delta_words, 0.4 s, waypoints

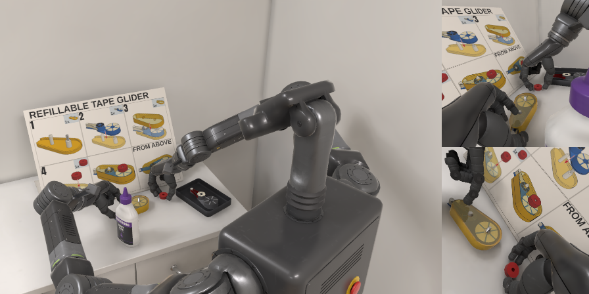R -132 878 1190, 0 100 0, -84 0 54, 28, tips 15 25 124, 24 68 125, 6 68 125, -10 40 66, -22 39 60. L -243 853 1078, 55 82 18, -8 26 -96, 18, tips 15 -23 124, 15 -70 125, 6 -44 74, -10 -40 66, -21 -39 60. Camera 894, 2 51 86, 100 -5 0

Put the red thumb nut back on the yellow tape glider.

R right 0 close 11t500504500i500492500m500492500r500500500l500500500 L right 0 open 1t500500500i499499501m499500500r500500500l500500500
